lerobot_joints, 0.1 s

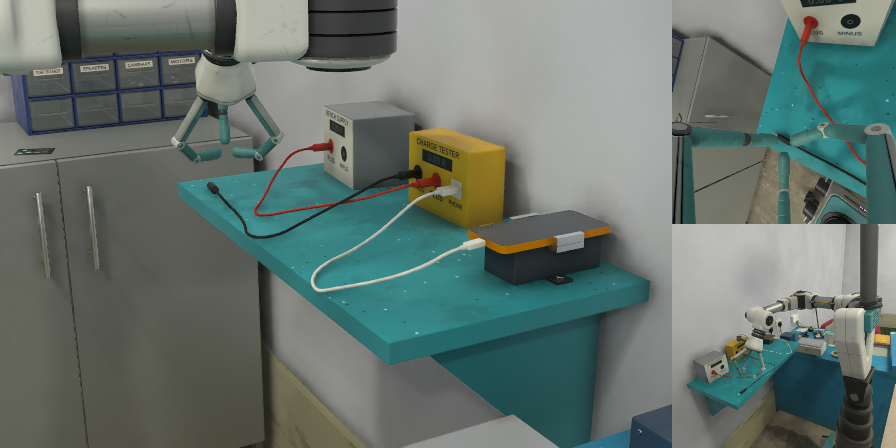R joints 96 10 -91 99 -95 56 8, 433 271 48, 7 54 -84, -11 -83 -54, 19, tips 0 -16 168, 14 8 167, -14 8 168. Torso joints 273. Camera 190 -1012 375, 29 91 -31, 95 -31 -1
{"j1.pos": 95.6, "j2.pos": 10.3, "j3.pos": -91.2, "j4.pos": 99.4, "j5.pos": -95.3, "j6.pos": 56.3, "j7.pos": 7.9, "grip.pos": 11, "thumb_x.pos": 0.0, "thumb_y.pos": -15.9, "thumb_z.pos": 167.9, "index_x.pos": 13.7, "index_y.pos": 7.8, "index_z.pos": 167.3, "middle_x.pos": -13.5, "middle_y.pos": 7.9, "middle_z.pos": 167.5, "t1.pos": 272.8}

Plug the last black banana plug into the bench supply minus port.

{"j1.pos": 93.5, "j2.pos": 10.9, "j3.pos": -91.4, "j4.pos": 98.4, "j5.pos": -91.2, "j6.pos": 56.4, "j7.pos": -2.8, "grip.pos": 11, "thumb_x.pos": 0.0, "thumb_y.pos": -15.8, "thumb_z.pos": 167.4, "index_x.pos": 14.1, "index_y.pos": 8.0, "index_z.pos": 167.5, "middle_x.pos": -13.6, "middle_y.pos": 8.1, "middle_z.pos": 167.6, "t1.pos": 273.1}
